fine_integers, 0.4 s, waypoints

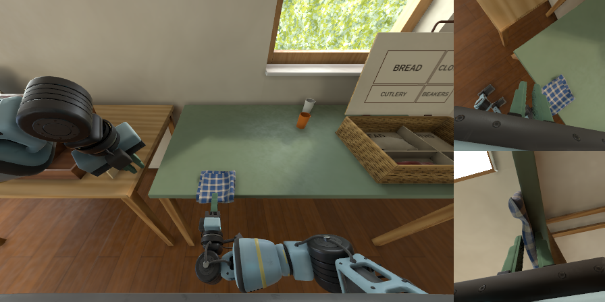R 467 44 5, 100 0 -1, -1 0 -100, 20. L 446 243 218, 29 1 -96, 66 -73 20, 12. Base. Head 0 45. Camera 189 0 530, 71 0 -70, 0 -100 0
46741,4435,513,-12166,12170,-12102,2031,44644,24258,21821,27963,11112,4180,1164,0,0,0,10,7791

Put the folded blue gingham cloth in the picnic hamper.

46704,4392,233,-12169,12153,-12104,10,44640,24261,21817,27964,11112,4179,1164,0,0,0,38,7782
